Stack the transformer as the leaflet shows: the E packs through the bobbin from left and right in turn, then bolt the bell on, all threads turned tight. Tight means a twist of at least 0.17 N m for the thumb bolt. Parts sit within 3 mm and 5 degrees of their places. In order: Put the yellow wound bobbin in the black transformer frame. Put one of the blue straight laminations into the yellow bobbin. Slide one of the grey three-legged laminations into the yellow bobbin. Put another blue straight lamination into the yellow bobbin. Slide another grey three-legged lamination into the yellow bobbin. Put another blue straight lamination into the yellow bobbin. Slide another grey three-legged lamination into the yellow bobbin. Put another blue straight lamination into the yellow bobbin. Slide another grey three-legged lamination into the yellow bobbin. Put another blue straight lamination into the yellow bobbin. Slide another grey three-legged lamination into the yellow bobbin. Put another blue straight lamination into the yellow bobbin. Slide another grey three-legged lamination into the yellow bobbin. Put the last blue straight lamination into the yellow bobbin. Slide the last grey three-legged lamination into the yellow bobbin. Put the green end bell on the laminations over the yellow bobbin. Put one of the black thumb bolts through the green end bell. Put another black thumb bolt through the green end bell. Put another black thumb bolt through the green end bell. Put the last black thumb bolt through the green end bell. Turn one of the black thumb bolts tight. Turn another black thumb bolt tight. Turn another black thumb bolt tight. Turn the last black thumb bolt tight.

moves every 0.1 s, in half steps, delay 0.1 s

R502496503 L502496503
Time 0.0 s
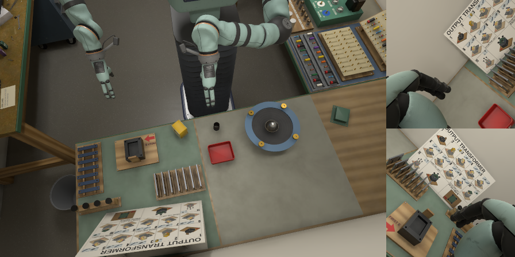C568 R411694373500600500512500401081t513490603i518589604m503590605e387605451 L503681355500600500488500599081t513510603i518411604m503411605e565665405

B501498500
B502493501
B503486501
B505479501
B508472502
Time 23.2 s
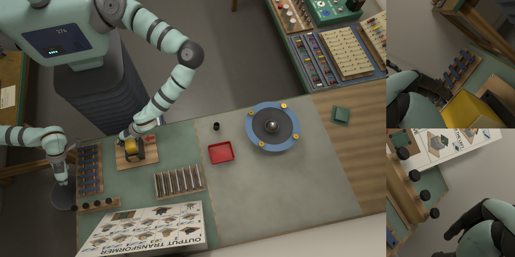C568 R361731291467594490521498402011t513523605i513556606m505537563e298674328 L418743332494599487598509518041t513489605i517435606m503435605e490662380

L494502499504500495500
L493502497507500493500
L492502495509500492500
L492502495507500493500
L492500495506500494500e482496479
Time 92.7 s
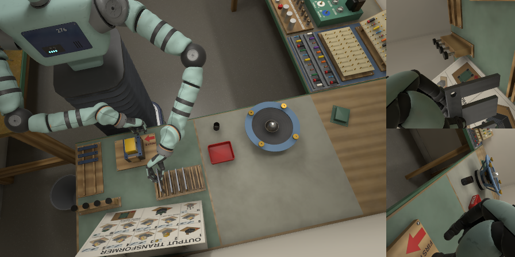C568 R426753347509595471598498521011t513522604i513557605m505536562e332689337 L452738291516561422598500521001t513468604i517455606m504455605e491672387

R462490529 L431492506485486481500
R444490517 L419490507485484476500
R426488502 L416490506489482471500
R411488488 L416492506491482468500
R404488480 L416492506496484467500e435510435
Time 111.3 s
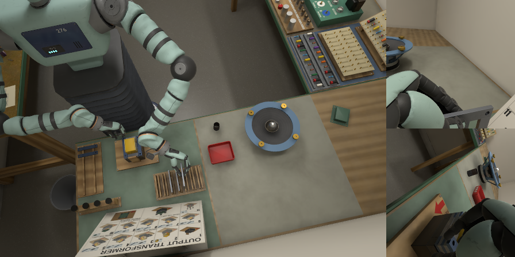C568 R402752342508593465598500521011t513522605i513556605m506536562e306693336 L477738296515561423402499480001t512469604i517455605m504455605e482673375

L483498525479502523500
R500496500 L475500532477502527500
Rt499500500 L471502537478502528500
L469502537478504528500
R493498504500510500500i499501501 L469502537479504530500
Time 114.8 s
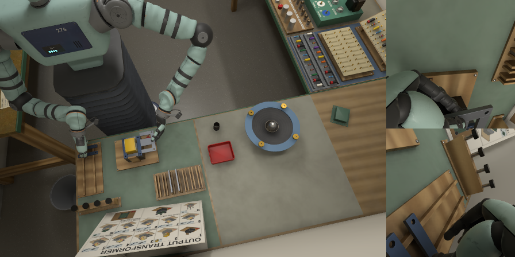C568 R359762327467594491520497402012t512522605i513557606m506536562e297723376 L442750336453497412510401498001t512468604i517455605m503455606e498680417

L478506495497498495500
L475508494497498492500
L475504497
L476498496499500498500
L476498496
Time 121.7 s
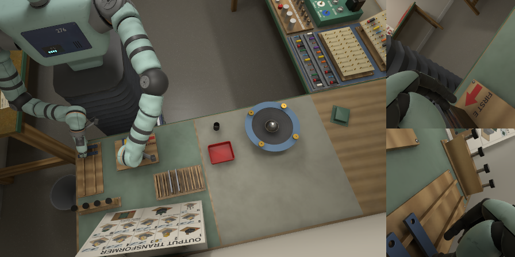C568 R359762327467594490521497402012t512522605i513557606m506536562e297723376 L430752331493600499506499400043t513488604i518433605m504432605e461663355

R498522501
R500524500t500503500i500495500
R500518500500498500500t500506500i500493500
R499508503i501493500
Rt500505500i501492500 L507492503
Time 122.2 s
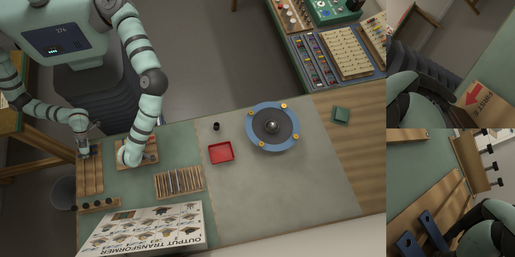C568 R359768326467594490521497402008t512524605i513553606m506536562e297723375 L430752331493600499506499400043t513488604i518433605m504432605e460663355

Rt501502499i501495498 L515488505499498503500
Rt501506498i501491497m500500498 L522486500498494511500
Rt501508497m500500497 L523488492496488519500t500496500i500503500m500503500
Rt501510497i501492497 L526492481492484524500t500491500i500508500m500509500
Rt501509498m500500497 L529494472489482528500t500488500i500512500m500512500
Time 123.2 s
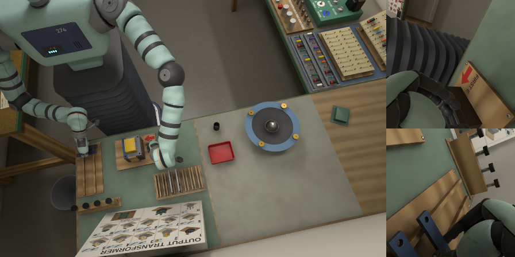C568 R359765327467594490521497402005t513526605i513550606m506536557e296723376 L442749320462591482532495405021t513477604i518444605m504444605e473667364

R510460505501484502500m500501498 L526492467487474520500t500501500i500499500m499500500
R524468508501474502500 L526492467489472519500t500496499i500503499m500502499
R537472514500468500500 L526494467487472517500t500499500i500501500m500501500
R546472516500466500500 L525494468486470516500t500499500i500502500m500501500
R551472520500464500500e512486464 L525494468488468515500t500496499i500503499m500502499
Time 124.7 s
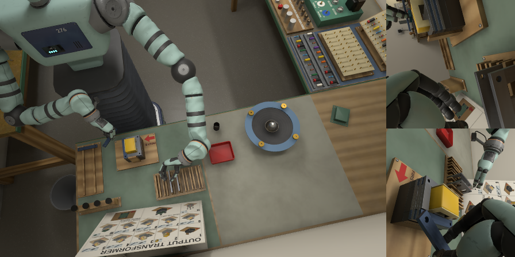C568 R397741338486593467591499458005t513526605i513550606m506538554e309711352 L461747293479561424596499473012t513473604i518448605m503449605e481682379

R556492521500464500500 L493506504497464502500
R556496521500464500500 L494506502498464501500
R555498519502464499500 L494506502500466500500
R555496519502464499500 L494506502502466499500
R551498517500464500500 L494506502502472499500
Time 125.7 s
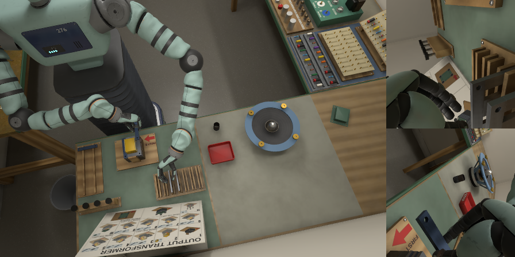C568 R424742346506594466598501519005t513526605i513550606m506538554e327698342 L461751293515561423598500520012t513473604i518448605m503449605e488685391

R495516503 L498496501
R494516502
R496512500
R497506502
hold
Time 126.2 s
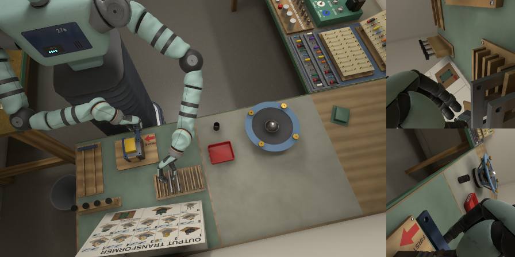C568 R424747346507594466598500520005t513526605i513550606m506538554e327699343 L461751293515562423598500520012t513473604i518448605m503449605e488684391

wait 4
L496494500
hold
hold
hold
R497500495502500499500t502513496i502489497 L498504501
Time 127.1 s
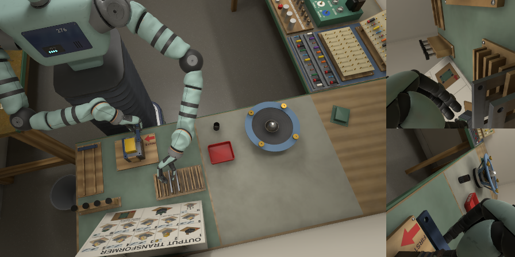C568 R424747346507594466598500520005t513526605i513550606m506538554e327699343 L461751292515561423598500520012t513473604i518448605m503449605e488684391

R495502489504500500500t502516495i502486496 L498512501
R494504483506498498500i503485495m500500499 L496520500
R494508480506498498500t501512496i502488496 L496526500500498500500t500498500i500502500m500502500
R496504486504498500500t500503499i500496499 L496522500t500496500i500504500m500504500
R496500493t500499500i499500500m500500501 L497516502i500505500m500505500
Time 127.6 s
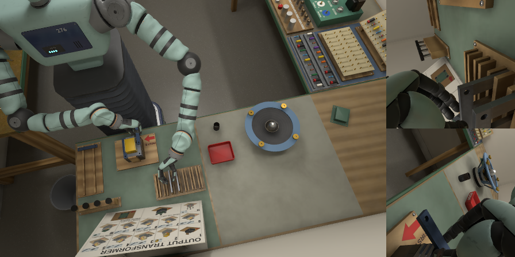C568 R423749343507595469598499521004t513527604i514550606m506538554e326698342 L461755292515562423598500520012t513473604i518448605m503449605e485688391

R497500499502500499500t500498500i500501499 L497508502t500496500i500505500m500505500
Rt500497500i500501499 L498500501t500497500i500505500m500505500
Rt500496500i500502499 Lt500502500i500505500m500505500
Rt501493501i500506500m500500501 Lt500497499i500502499m500501499
R494498506t501493501i500505500m500500502 Lt501491497i500504498m500501499
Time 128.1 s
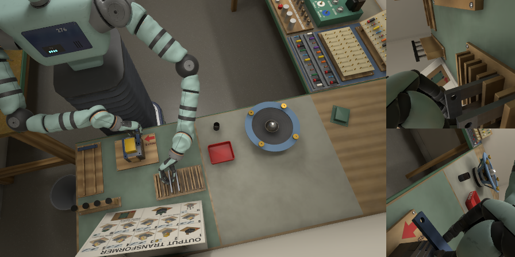C568 R423749342508596472598498521007t512525604i513553606m506538554e325697341 L461758292516562423598500521003t512471605i518455606m503455606e484691390

R494498516t501493501i500503500m500498504 Lt502485495i499505497m500501498
R490498537m500499506 Lt502486495i499506497m500503498
R488498555t502496500i500499500 L498494501i499508497m500504498
R492498558t501501500m499501504 L497486502
R500498552t500503500m499500502 L498474504m501505498
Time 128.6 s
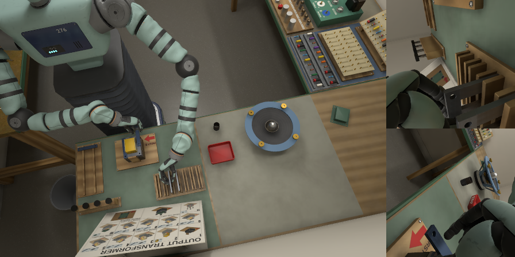C568 R422749349508596471598498521016t513518605i513558606m506536560e324701343 L461759292516562423598500521001t513468604i517455605m503454605e484691390

R509502537t500504500 L498458501
R517506520 L497444502
R514502503 L497432502
R505498490 L498428501
R502496477 L498440501
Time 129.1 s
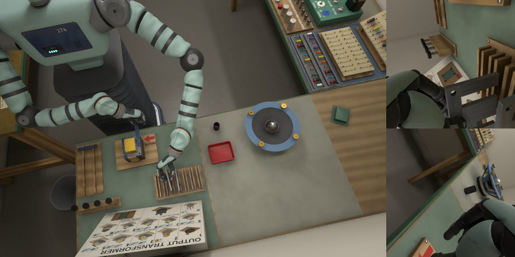C568 R425751356508596471598498521012t513521605i513557606m505536562e328704347 L461747292516561423598500521001t513468604i518455605m504455605e490681391

R503496467t499500500e505478482 L497458502
R503496467 L498478501
R503496475
R501496483 L498496501
R499496491
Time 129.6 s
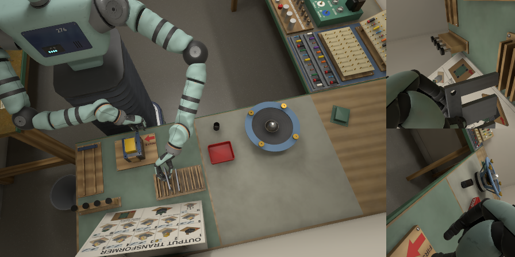C568 R426751349508596472598498521012t513522605i513557606m505536562e329699344 L461738292516562423598500521001t513468604i518455605m504455605e493673391

R498498497
Lt500488496
hold
hold
R499496498
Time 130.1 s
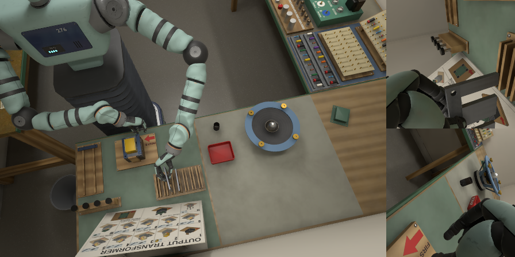C568 R426751347508596472598498521012t513522605i513557606m505536562e329699343 L461738292516562423598500521001t513468604i518455605m504455605e493673391

R500496496
hold
hold
hold
L497494502499500498500
R494496506 L495494503
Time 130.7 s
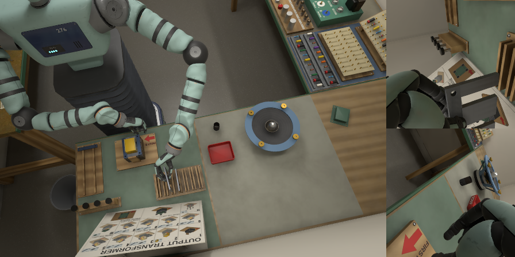C568 R427750346508596472598498521012t513522605i513557606m505536562e329699343 L461738292516562423598500521001t513468604i518455605m504455605e493673391

R492496514 L489496502
R486494526 L473496503494494494500
R475492532 L452494502488488489500
R460492526 L431490504485484481500
R443492515 L419490504485480476500e479496459
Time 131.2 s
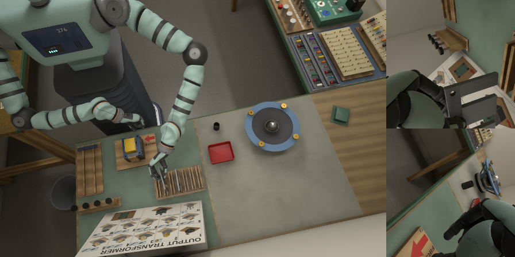C568 R423750352508596471598498521012t513522605i513557606m505536562e326701344 L454738292525555421596495527001t513468604i518455605m504455605e492673390

R425494501 L417492503488478474500e468504449
R411494488 L416492502493478471500e455512441
R403494479 L417492501498478471500e444518438
R401492475 L418492502502480470500
R402494472 L418490502506482468500
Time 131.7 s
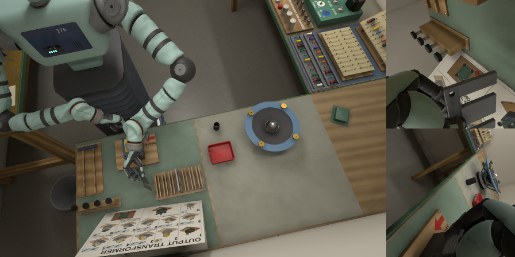C568 R400748349508595471598498521012t513522605i513557606m505536562e306700342 L432736293553540425585474546001t513468604i518455605m504455605e482675375

R406494468 L418490502507482467500
R413494456 L419492504510484467500
R420494445 L422492507513488468500e404522454
R426494436 L427494516516490469500e408518464
R430496428 L433498526518492469500
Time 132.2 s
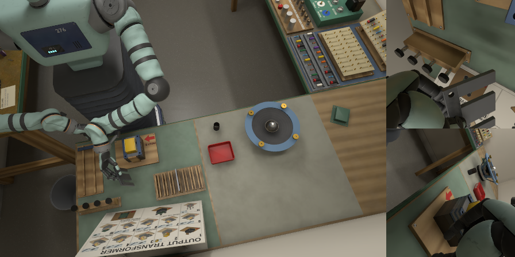C568 R378747339508595471598498521012t513522605i513557606m505536562e281688341 L413735294572528436567448553001t513468604i518455605m504455605e459682361

R434496426 L441504538518494469500
R434496426 L447508551519496471500
R433494429501500502500 L451508557519498471500
R436494429 L455508560519498471500t499489496i499509496
R445494436498500501500e491454494 L459510559522500472500
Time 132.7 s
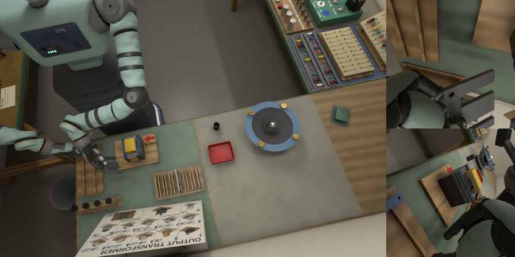C568 R356747316508596472598498521012t513522605i513557606m505536562e271669338 L395737307581515444544420542001t513468604i517454606m504455605e438690359

R456494450e485488507 L467514556522504472500e448526514
R474496474e489506509 L477516550522506472500
R489496490e496506505 L487518544522506472500
Re500502500 L500522538521506473500
R502498503 L512522530522508474500
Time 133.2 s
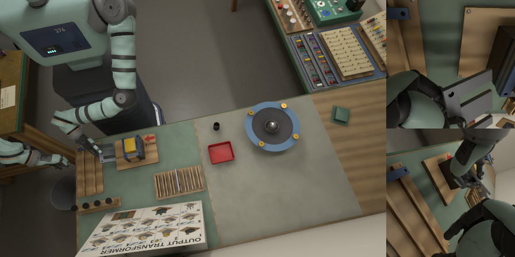C568 R347746306508595471598498521012t513522605i513557606m505536562e268664339 L388742320582504442520404522001t513468604i517454605m504455605e424698364

L516522525522512474500
L516522521522512474500
R502496503 L512516516519510478500
L508508512514510481500
L504502507510506489500
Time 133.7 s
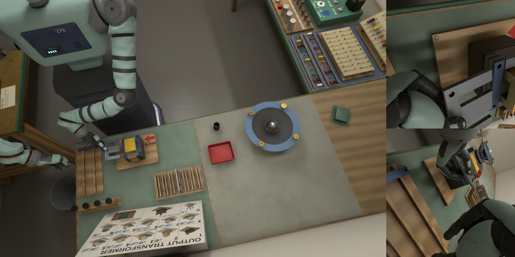C568 R347746306508596471598498521012t513522605i513557606m505536562e268664339 L391748325575498434498400501001t513468604i517454605m504455605e423702367

hold
hold
L502496503
hold
R504496502
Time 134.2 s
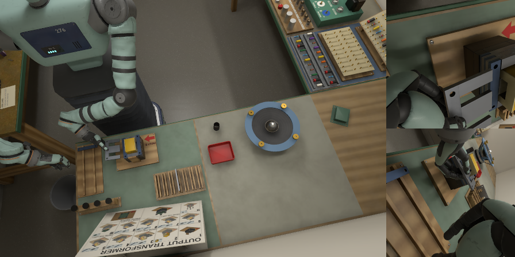C568 R347746306508596472598498521012t513522605i513557606m505536562e268664339 L391748325574497433495400499001t513468604i517454605m504455605e422702368

R505496504
hold
hold
hold
L507500503504498495500t498489496i500510495m500503498
L513504506509496492500
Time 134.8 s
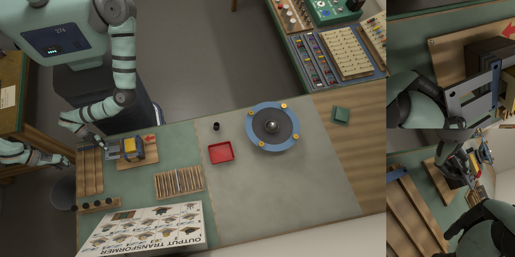C568 R348746306508596472598498521012t513522605i513557606m505536562e268663338 L391748325574497433495400499001t513468604i517454605m504455605e422702368

L519506507512496492500
L523508507512496492500
L526506507508498495500
L524500508
L523498507
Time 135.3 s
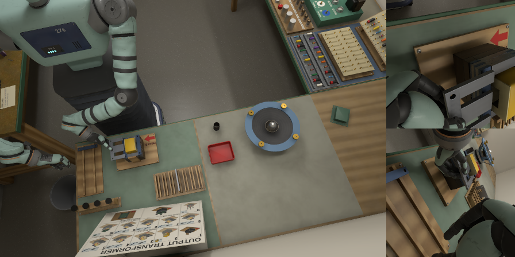C568 R348746306508596472598498521012t513522605i513557606m505536562e268663338 L396751326576498435489401489001t512468604i517455605m504455604e424704369

L523498507499498498500
L520498506
L516498506
L510498505
L504498502e500492493
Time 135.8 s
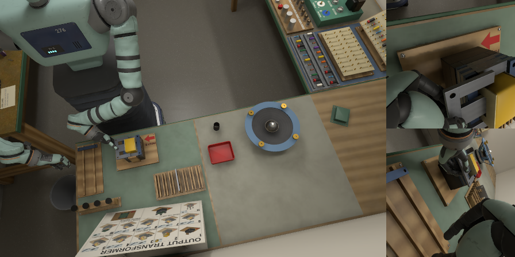C568 R348746306508596472598498521012t513522605i513557606m505536562e268663338 L402751328576498435488401489001t512468604i517455605m504455604e429705369

hold
hold
hold
hold
L504496502
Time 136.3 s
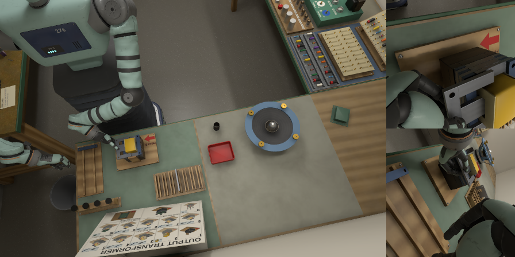C568 R348746306508596472598498521012t513522605i513557606m505536562e268663338 L402751328576498436488401489001t512468604i517454605m504455604e429704369

L505496504
hold
hold
L501498502t500492497i500507497m500502499
Lt500497499i500502499m500501500
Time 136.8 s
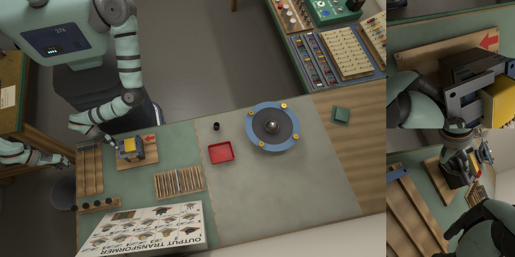C568 R348746306508596472598498521012t513522605i513557606m505536562e268663338 L403751328576498436488401489001t512468604i517454605m504455604e430704369

Lt500501500i500499500m500499500
Lt500501500i500499500
Lt499502500i500499500m500498500
Lt499503500i500498500m500497500
L497496502t500506500i500494500m500493500
L490496499i500493500m500492500
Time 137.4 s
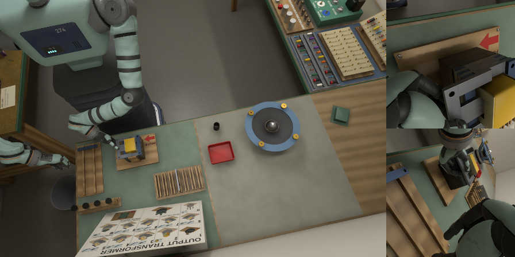C568 R348746306508596472598498521012t513522605i513557606m505536562e268663338 L403752328576498436488401489007t512471604i517451605m504452605e429704369

L477498498t501504500
L469498496501500502500i501498500
L469496496505502504500t500507500i501494500m500493500
L475494497509504506500t500512500i500489500m500488500
L486494500516506514500t500512500i500488500m500489500
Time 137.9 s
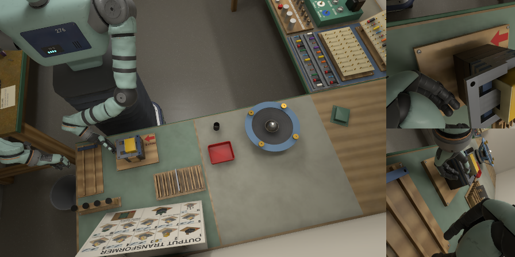C568 R348746306508596472598498521012t513522605i513557606m505536562e268663338 L396752326576500435489401487020t513477604i518444605m504444605e423703368

L494492499523506521500
L498492497527508523500
R502498503500502500500 L496492498528508522500
R503498508498510501500 L495492496528508522500
R505500516498520501500 L495492496527508523500
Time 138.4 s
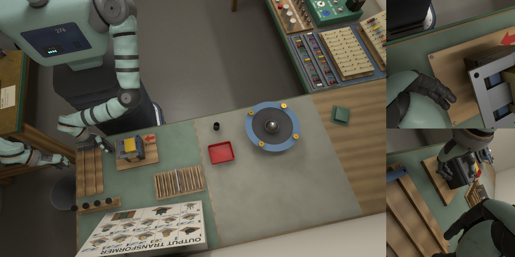C568 R348746306507596471598498519012t513522605i513557606m505536562e268663338 L393751325568531434506407463043t513489604i518432605m504433605e428700365

R512504530501526502500e488528515 L495492496526508522500
R516506540500532500500e471574540 L495492496526508522500
R514508541497536499500e473590550 L496494498527508523500
R515508542497538499500 L496494498528508522500
R515508542497538499500 L501494497528508522500
